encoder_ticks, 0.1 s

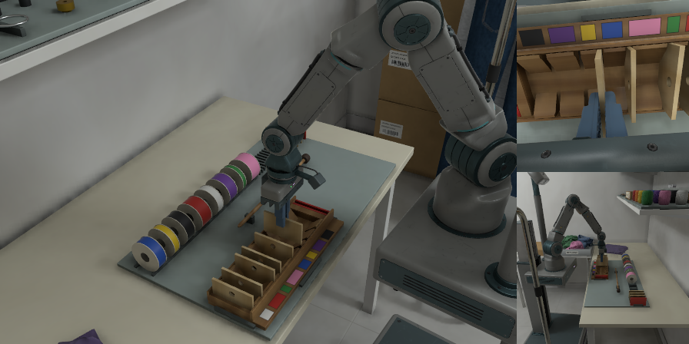R joints -60 30 -30 124 28 32 3, 395 229 113, 0 0 -100, -10 99 0, 5. Torso joints 511. Base. Camera -146 1001 897, 51 -65 -57, -79 -61 -2
1370,2388,1707,3464,2369,2416,2079,5,511,0,0,2048

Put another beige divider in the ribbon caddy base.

1384,2403,1722,3465,2382,2400,2067,0,511,0,0,2048
